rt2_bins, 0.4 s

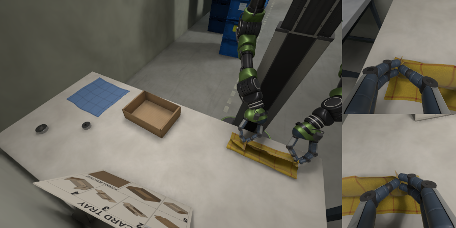R 472 -26 77, 67 8 -74, 11 -99 0, 0, tips 0 -7 143, 12 7 145, -12 6 145. L 448 181 78, 65 22 -73, 21 -97 -10, 0, tips 0 7 144, 12 -6 145, -12 -7 146. Base. Camera 968 -90 693, -54 -37 -76, -56 83 -2

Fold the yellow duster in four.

0 128 127 126 129 120 128 255 128 128 128 128 128 128 128 128 128 127 128 126 128 120 126 255 128 128 128 128 128 128 128 128 128 128 128 128
